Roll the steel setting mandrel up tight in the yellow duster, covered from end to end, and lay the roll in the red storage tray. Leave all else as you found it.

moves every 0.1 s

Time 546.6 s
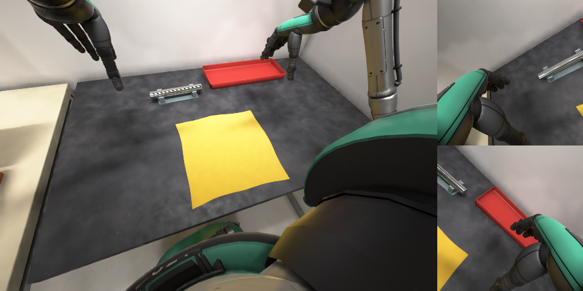C556 R546557361499600500454500589096t515488623i521606624m504606625r487607622l472604602e599566295 L450546329500600500546500411096t515512623i521394624m504394625r487393622l472396602e397521253

hold
R500496499 L500496499e502511503
R500489499e501489498 L501489499e508521508
R501482499e502481497 L501483499e515526509
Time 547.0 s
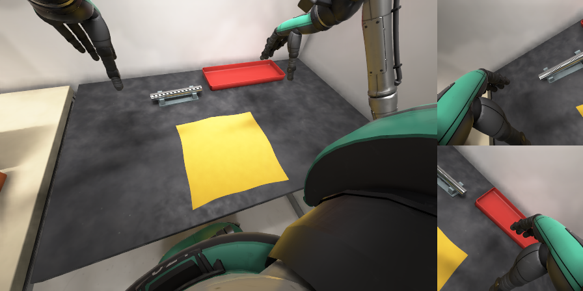C555 R545557362499600500454500589096t515488623i521606624m504606625r487607622l472604602e598567295 L449546329500600500546500411096t515512623i521394624m504394625r487393622l472396602e398527255

R501482500e503479496 L500483499e518525508
R500491500e503486497 L500492500e519528508
L499500501e516526507
Le509515504
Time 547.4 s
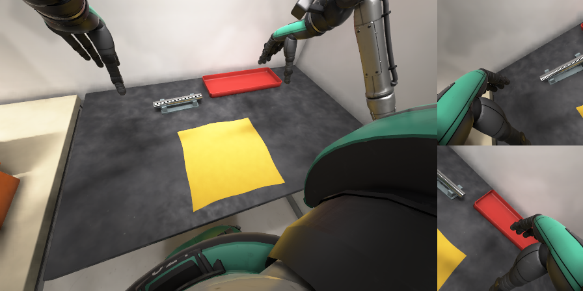C554 R544559364499600499454500589096t515488623i521606624m504606625r487607622l472604602e598565297 L448547331501600500546500411096t515512623i521394624m504394625r487393622l472396602e404543260

hold
hold
hold
B499500499
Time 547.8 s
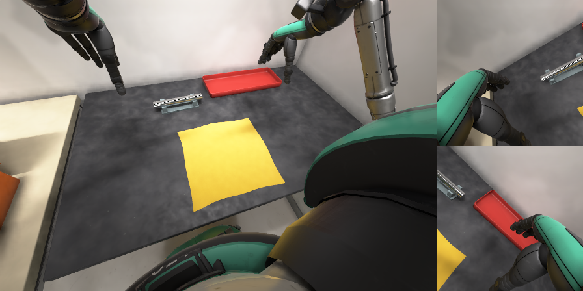C554 R544558364499600500454500589096t515488623i521606624m504606625r487607622l472604602e598566296 L448548331500600500546500411096t515512623i521394624m504394625r487393622l472396602e405544260

B495498491
R500500500 B486496475
B476494457
B468493443
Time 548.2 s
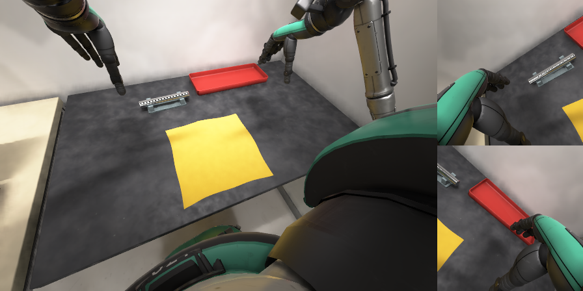C555 R544559364500600499454501589096t515488623i521606624m504606625r487607622l472604602e597565298 L448548331501600500546500411096t515512623i521394624m504394625r487393622l472396602e404544258

B463491434
B460491430
B461491432
B466492439
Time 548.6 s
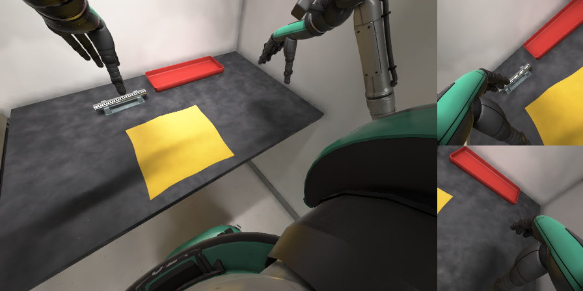C554 R544559364499600500454500589096t515488623i521606624m504606625r487607622l472604602e595566300 L448547331500600500546500411096t515512623i521394624m504394625r487393622l472396602e402544259

B474493452
B483496469
hold
hold
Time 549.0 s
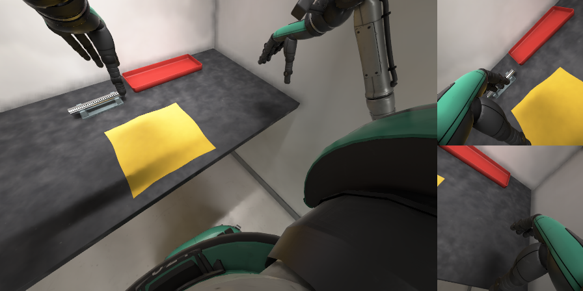C554 R544559364499600500454500589096t515488623i521606624m504606625r487607622l472604602e598566297 L448547331500600500546500411096t515512623i521394624m504394625r487393622l472396602e404544261

hold
hold
hold
hold
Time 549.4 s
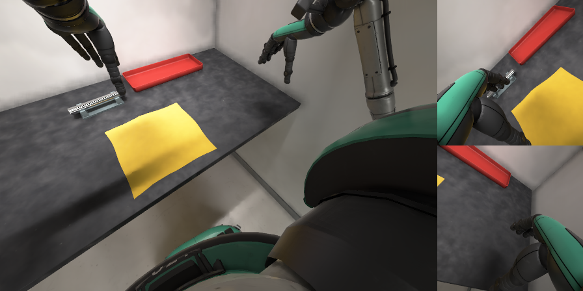C554 R544559364499600500454500589096t515488623i521606624m504606625r487607622l472604602e598566296 L448547331500600500546500411096t515512623i521394624m504394625r487393622l472396602e404544260

hold
hold
hold
hold
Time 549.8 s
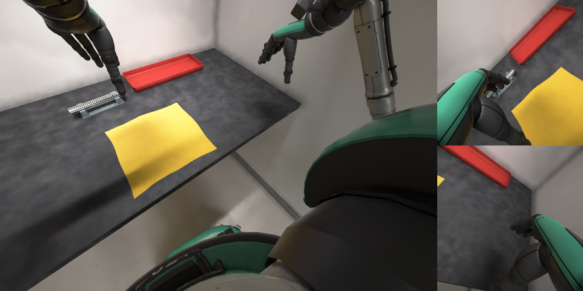C554 R544559364499600500454500589096t515488623i521606624m504606625r487607622l472604602e598566296 L448548331500600500546500411096t515512623i521394624m504394625r487393622l472396602e405544260

R487508499499497501500t500501500i500499500m500499500r500499500l500499500 L485510511502499501500t500499500i500501500m500501500r500501500l500501500e489495492
R473517498499494503500t500506501i500494501m500493500r500493500l500495503 L470520523504498502500t500494501i500506501m500507500r500507500l500505503e484498486
R465523498499492504500t500511501i500489501m500488500r500488500l500492504 L459527529504498503500t500489501i500511501m500512500r500512500l500508504e485504485
R464523499499492504500t500515501i500486501m500488500r500488500 L459527530505498503500t500485501i500514501m500512500r500512500e491509488
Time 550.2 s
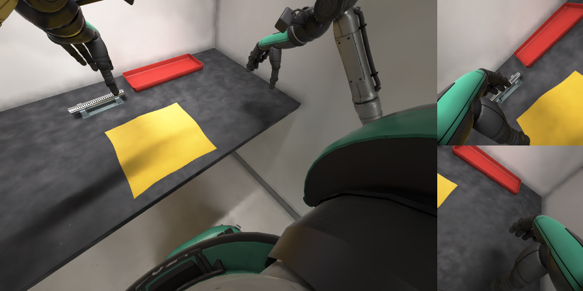C554 R534565363496600498447499585085t515497624i521596625m504597625r488597622l472598606e596568297 L437555340497600504547505412085t515504624i521404625m504403625r488403622l472402606e401543256

R465523499498492504500t500513500i500488500m500488500r500488500l501493503 L460527530505498503500t500487500i500512500m500512500r500512500l501507503e493510490
R466522499498493504500t500512500i500489500m500488500r500488500l501493503 L461527530505498503500t500488500i500511500m500512500r500512500l501507503e497514492
R467523499499493504500t500513500i500489500m500488500r500488500l500489503 L460527529505498503500t500498500i500500499m500501500r500507500l500508503e500514495
R466523499499492504500t500506500i500494500m500489500r500490500 L460527529506498503500t500486500i500506500m500503500r500506500l500509502
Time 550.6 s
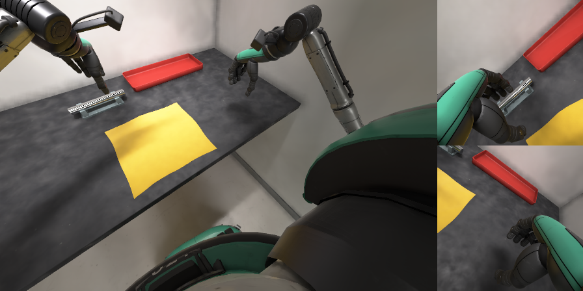C554 R519575363491599495438499578054t515513624i521582626m504582625r488582622l472587610e592572298 L421566353493599510549512414064t515492624i521413625m504412625r488415622l472411609e399548254

R466523498499492504500t500504500i500495500m500495500r500495500 L460527530506498503500t500498500i500502500m500503500r500502500l500503500
R466522498499492504500t500503500i500497500m500497500r500497500l500497500 L460528530506498503500t500497500i500505500r500503500l500503500
R467522499499493504500t500510499i500494499m500498499l500495500 L461526529506498503500t500499500m500501500
R467522499498493504500t500501500i500498500m500499500l500500499 L462526528505498503500t501481497i500510499m500504499l500502500
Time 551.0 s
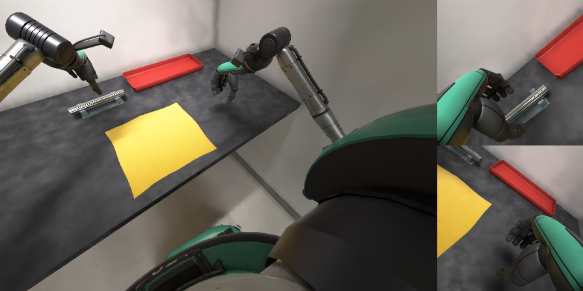C554 R505584362487599492430497571042t515519624i521576625m504577625r488578622l472581610e585576300 L405577365490598517551520416053t515486625i521418625m504416625r488418622l472415610e401551254

R467521498498493504500t500507499i500495499m500497499l500498499 L463525528505498503500t500501500i500501500m500502500
R470520498499493504500t500497500i500502500m500500501 L465523526505498503500m500502500
R481513499i500502500 L478515516504499503500
L491506506
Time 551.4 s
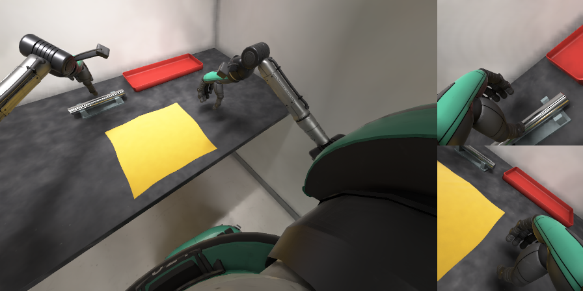C555 R495590362484598489425495565044t515518624i521577625m504577626r488578622l472580609e579579300 L394585374486597521552525418053t515487625i521419625m504418625r488418622l473416609e406552258

hold
hold
L500499500
hold
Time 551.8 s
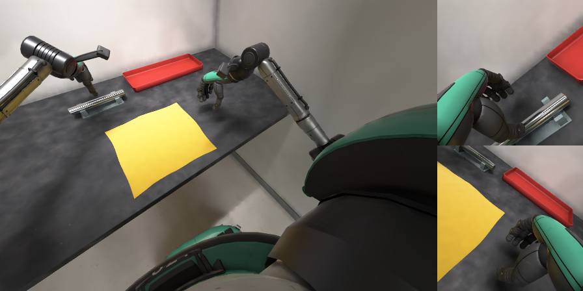C554 R495590362484598489425495566045t515517624i521577625m504577626r488578622l472580609e579580301 L394585374486597522552526418054t515488625i521419625m504418625r488418622l473416609e406552258

hold
L500499501
hold
hold
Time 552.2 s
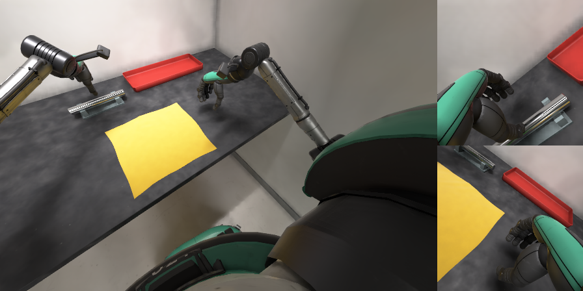C554 R495590362484598489425495566045t515517624i521577625m504577626r488578622l472580609e579580301 L394585375486597522552526418054t515488625i521419625m504418625r488418622l473416609e406552258

hold
L500513495495498496500
L500526492491497494500e505499504
L500532492493498495500
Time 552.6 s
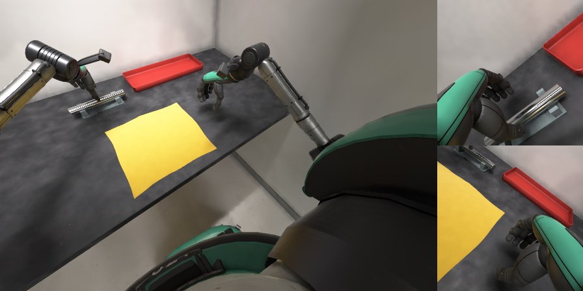C554 R495590362484598489425495566045t515517624i521577625m504577626r488578622l472580609e579579301 L394592372490599514555517418054t515488625i521419625m504419625r488418622l472416609e407552259

L499527496
L498525499
L498519501
L499512501
